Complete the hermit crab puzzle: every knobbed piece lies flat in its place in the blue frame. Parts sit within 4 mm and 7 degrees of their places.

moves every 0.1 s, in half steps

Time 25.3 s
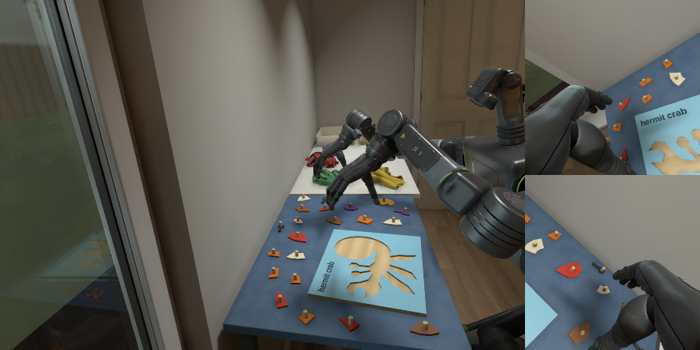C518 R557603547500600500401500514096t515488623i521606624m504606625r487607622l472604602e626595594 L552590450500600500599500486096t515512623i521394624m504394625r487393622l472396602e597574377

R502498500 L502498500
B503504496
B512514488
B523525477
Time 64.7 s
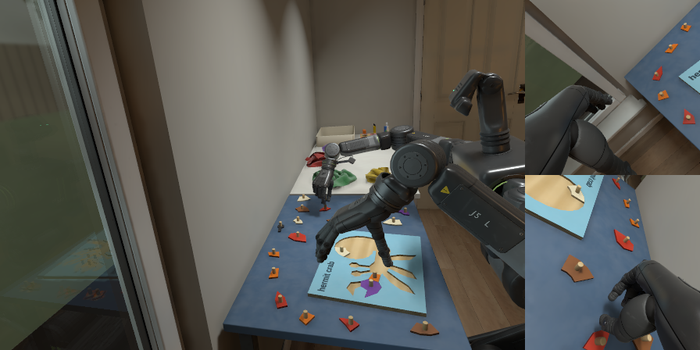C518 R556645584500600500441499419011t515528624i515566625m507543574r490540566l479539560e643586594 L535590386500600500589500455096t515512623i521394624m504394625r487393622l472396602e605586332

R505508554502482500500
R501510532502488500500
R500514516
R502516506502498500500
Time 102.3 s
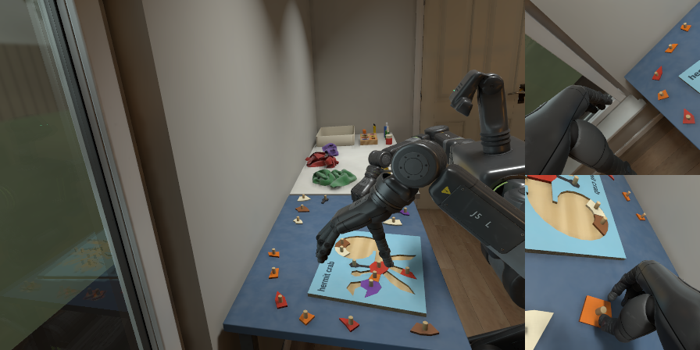C518 R590649555500600500413500451012t515528624i515566626m507543574r490540566l479539559e682590596 L535590385500600500589500455096t515512623i521394624m504394625r487393622l472396602e605586332

R500504500
hold
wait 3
R500498500
R498498500
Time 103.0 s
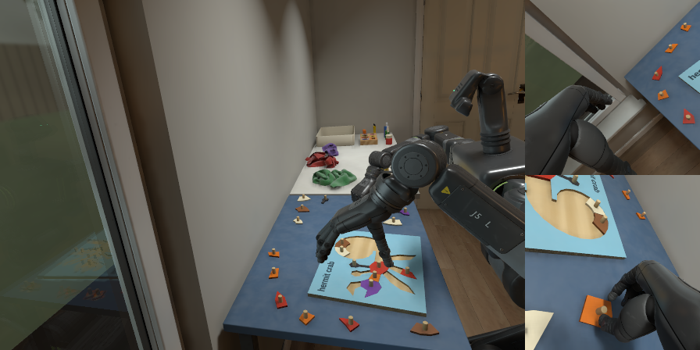C518 R590649555500600501413500451012t515528624i515566626m507543574r490540566l479539559e682590596 L535590385500600500589500455096t515512623i521394624m504394625r487393622l472396602e604586332

hold
R500498500
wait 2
R502508502
R502518502
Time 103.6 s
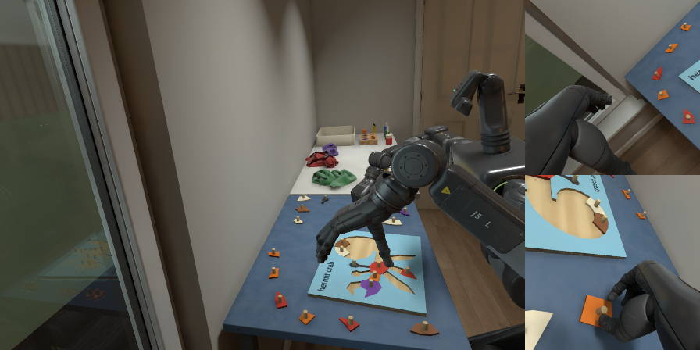C518 R590650555500600501413500451012t515528624i515566626m507543574r490540566l479539559e681590596 L535590385500600500589500455096t515512623i521394624m504394625r487393622l472396602e605586332

R500524502498500500500
R500524500t500503500i500496500
R502518500t500505500i500494500
R500510500i500493500
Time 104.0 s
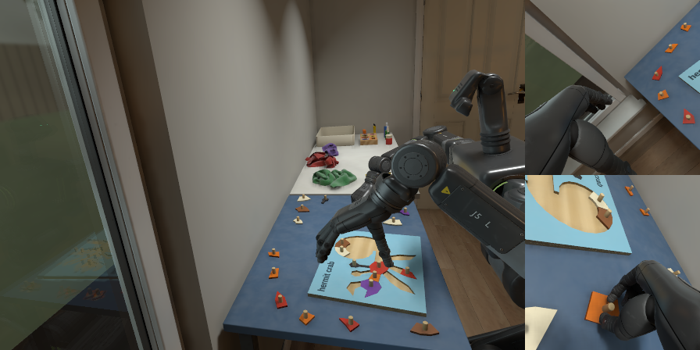C518 R590655555500600500413500451006t515531624i516562626m507543574r490540566l479539559e681591596 L535590385500600500589500455096t515512623i521394624m504394625r487393622l472396602e605586332

Rt500504500i501493500
R500500500t500504500i501493500
Rt500504500i501493499
Rt500503499i501494498
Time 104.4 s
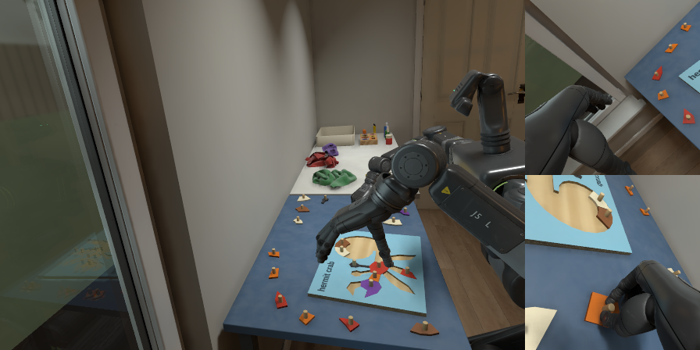C518 R590655555500600500413500451002t515533625i516556627m507543574r490540566l479539559e681591596 L535590385500600500589500455096t515512623i521394624m504394625r487393622l472396602e605586332

R502498502t500509497i501490496m500500498r500500498l500500498
R500486502t501515495i502486494m500500497r500500497l501500497
R500472498500498500500m500500497r500500497
R500460490500492500500t502515495i503485495m500500497r500500497l501501497
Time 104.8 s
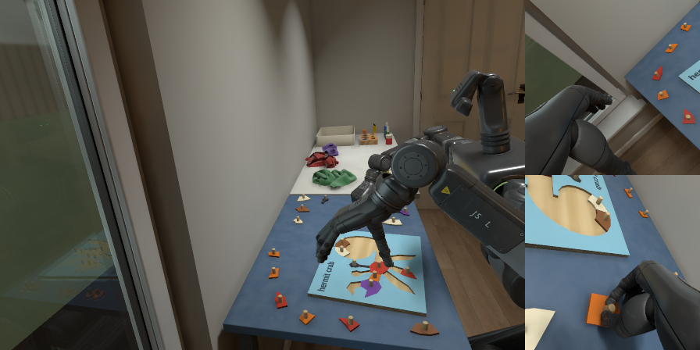C518 R590652554500600500413500450000t515534624i516555626m507543571r490540563l479539557e681591596 L535590385500600500589500455096t515512623i521394624m504394625r487393622l472396602e605586332

R498454480502484498500t502513496i502488496m500500497r500500497
R497454458502466498500t501508497i501492497m500500497r500500497l500500498
R495460438502448496500t501507498i500493497m500500497r500501497l500500498
R494472420504434496500t502507498m500500497e412486506
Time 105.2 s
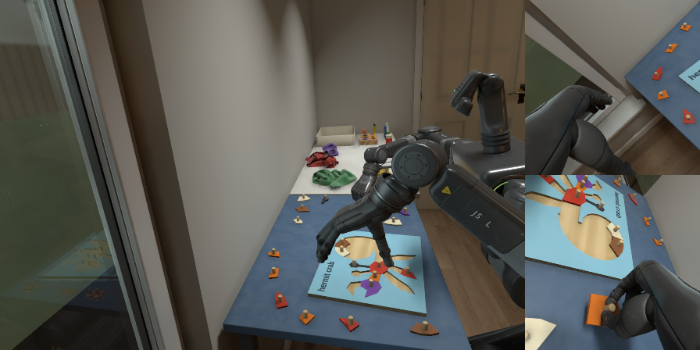C518 R589643544502600502431503427001t515534624i516556626m507543567r490541559l479540554e674590597 L535590385500600500589500455096t515512623i521394624m504394625r487393622l472396602e605586332

R492484408506426496500i501493498l500501499e390482502
R492490404506422496500m500501498r500501499l500501499
R496496404506422496500i501492497
R496496404506422498500i501492498
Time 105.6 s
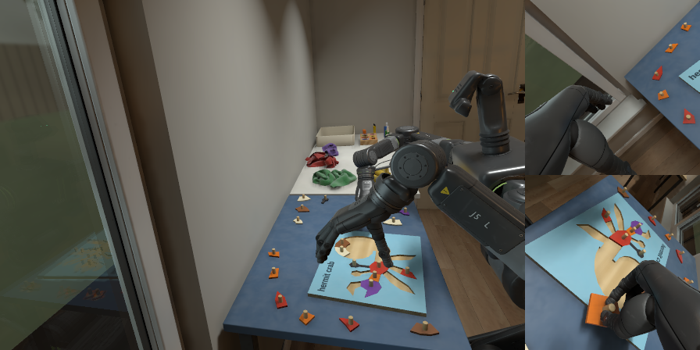C518 R587641524501600508483508402002t515534624i516556626m507544565r490542558l478541552e649587596 L535590385500600500589500455096t515512623i521394624m504394625r487393622l472396602e604587332

R496498404506422500500t501509498i501491497r500501500
R496500406506422500500t502510497i502490496m500500499r500501499e371492445
R496504406504422502500t502512497i502488496l500501499e375492431
R496504406504422502500t502513496i502487496m500500498
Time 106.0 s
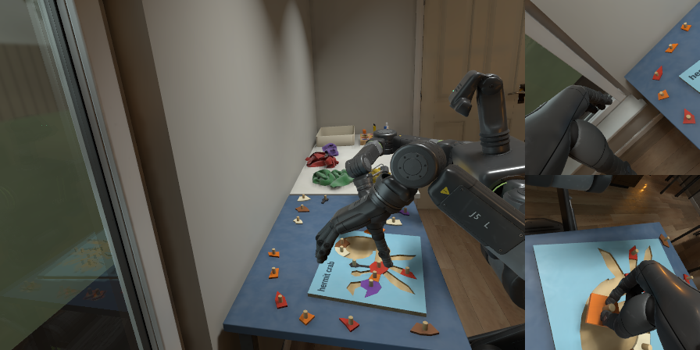C518 R586642504495599512540513409001t515534624i516556626m507545564r490542557l478542552e621585585 L535590385500600500589500455096t515512623i521394624m504394625r487393622l472396602e604586332

R498506408504424504500t502515496i502486495r499501499
R500506418504432504500t502515495i503485494
R499508432504444504500e430500419
R501508452502460504500
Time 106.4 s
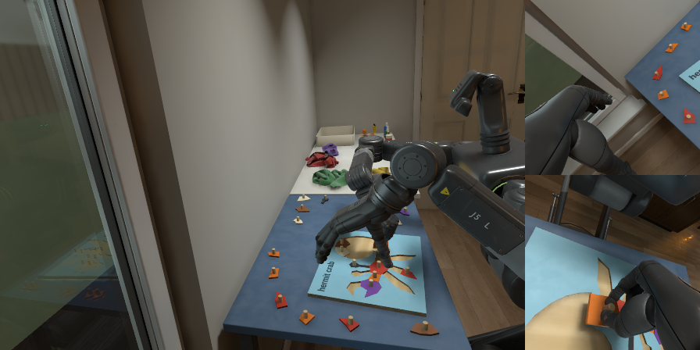C518 R584643487487599511576517438000t515535624i517556626m507545563r489543556l478542551e601586566 L535590385500600500589500455096t515512623i521394624m504394625r487393622l472396602e604586332

R501510472500476504500
R502526488500486502500t502512496i501487495l500500499
R500538496500494500500t502508498i500491497r500500499
R502528498500498500500t502506498i500493497m500500501r500499500l501499500
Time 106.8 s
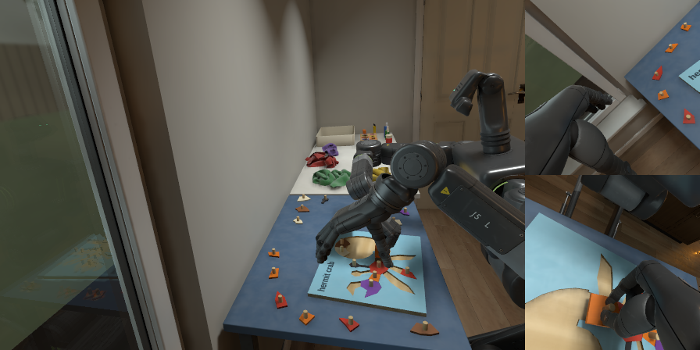C518 R584650484486599510582517445001t516534624i516556626m507545563r490543556l478542551e597589561 L535590385500600500589500455096t515512623i521394624m504394625r487393622l472396602e605586332

R502508500i501493498r500499501l501499501
Rm500500502
Rr500500501l501500501
hold
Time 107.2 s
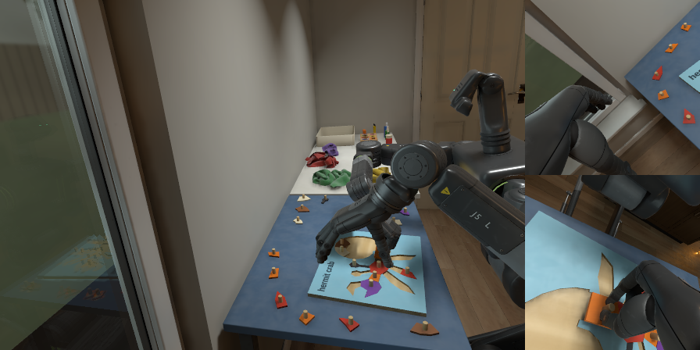C518 R584650484485598510582518445002t516534624i516556626m507545565r490542557l479541552e597590560 L535590385500600500589500455096t515512623i521394624m504394625r487393622l472396602e605586332

hold
hold
R504498502
hold
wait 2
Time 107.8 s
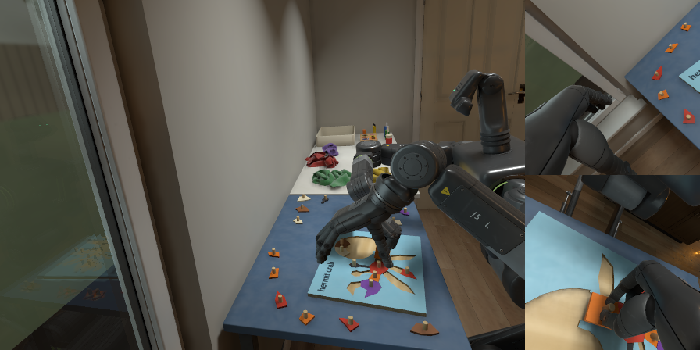C518 R584650484485598510582518445002t516534624i516556626m507545565r490542558l479541552e597590561 L535590385500600500589500455096t515512623i521394624m504394625r487393622l472396602e605586332

R500500504496498494500
R500504504492496490500
R502506504492496492500
R502506502
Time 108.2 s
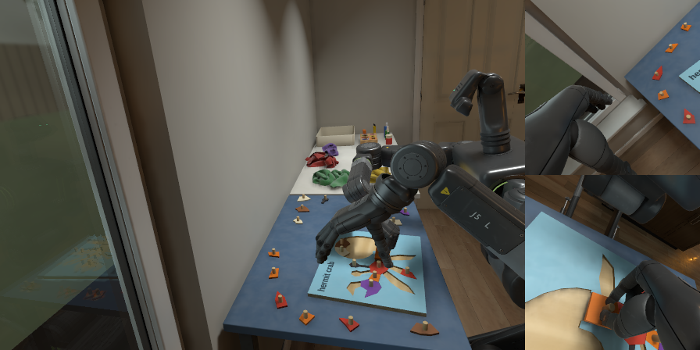C518 R584651484490599506583511446002t516534624i516556626m507545565r490542558l479541552e597593561 L535590385500600500589500455096t515512623i521394624m504394625r487393622l472396602e605586332

R504504500t500507498
R506502498
R502502500496500492500
R498504504490500484500e500516500
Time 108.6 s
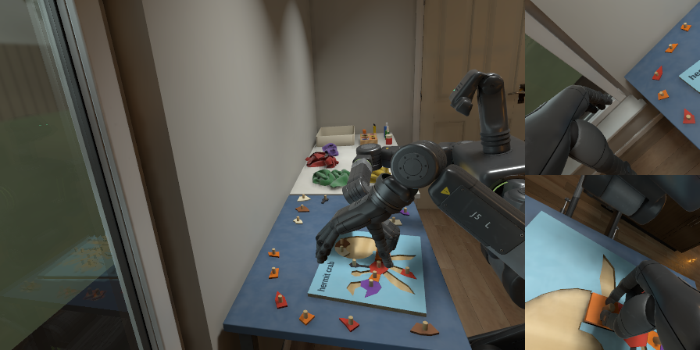C518 R585652484492600504584509446002t516534624i516556626m507545565r490542558l479541552e597594561 L535590385500600500589500455096t515512623i521394624m504394625r487393622l472396602e605586332

R494506506486500480500
R496506506488500482500
R498504504492500490500
hold
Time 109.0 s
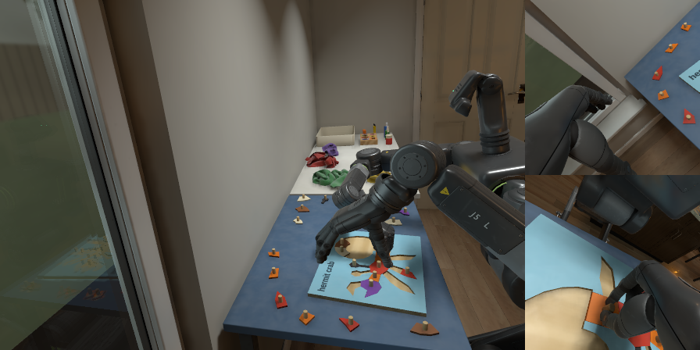C518 R584654485505600496584494446002t516534624i516556626m507545565r490542558l479541552e598599562 L535590385500600500589500455096t515512623i521394624m504394625r487393622l472396602e604586332

hold
hold
Rt500505499i501494498
R502500502t500502500i500498500
Rt500499500i500501500
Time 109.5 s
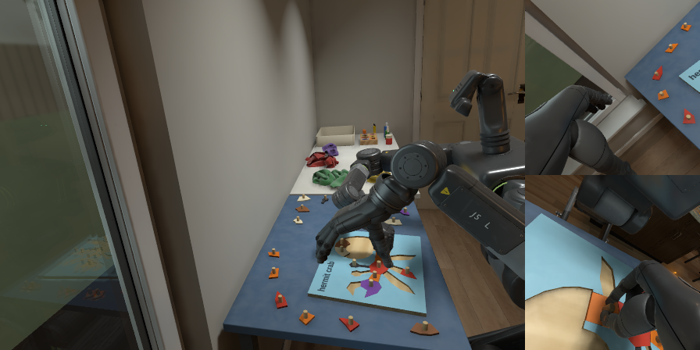C518 R584654485505600496584494446002t516533624i516557627m507545565r490542558l479541552e598599562 L535590385500600500589500455096t515512623i521394624m504394625r487393622l472396602e604586332

Rt500498500i500501500
R502496500t500498500i500502500
R502490500t500497500i500502500
R502482500t500494500i499507499m500500501r500499501l500499501
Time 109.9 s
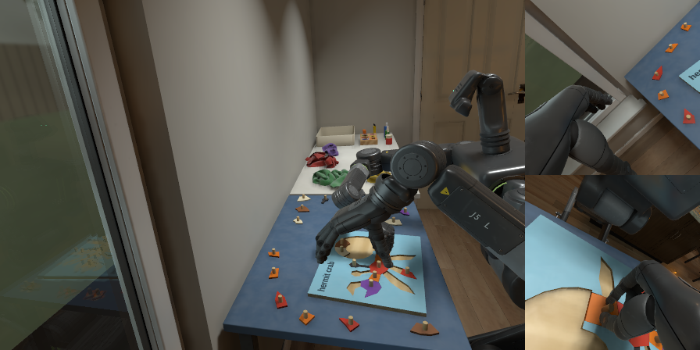C518 R584653484505600496584494446006t516531624i516559626m507545565r490542558l479541552e598599562 L535590385500600500589500455096t515512623i521394624m504394625r487393622l472396602e604586332

R502474504500502500500i499508499m500500502r500500503
R502466512500508500500t499498500m500498505r500500504l501497503
R498462524500516500500r500500504l500499505e517476526
R493472548500534500500m500500502r500500503e539478553
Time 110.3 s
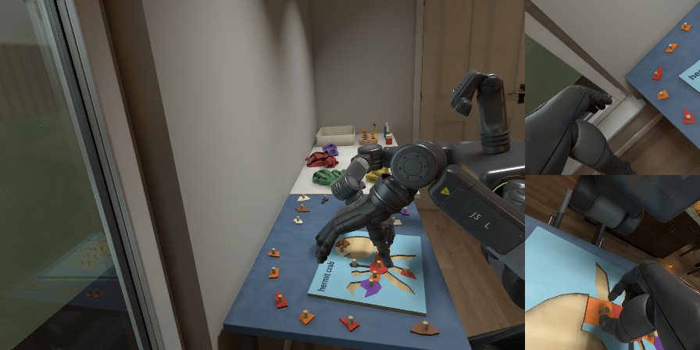C518 R583646488504600496579494439012t515527624i515566626m507543570r490542562l478539557e600595565 L535590385500600500589500455096t515512623i521394624m504394625r487393622l472396602e604586332

R491484570500552500500m500500502r500500502e564486575
R488492590500566500500i500499500r500500502l501500502e588492588
R484492602502576502500i500499500m499500502e604490588
R486492608502580500500m499500502r500499501e614490580
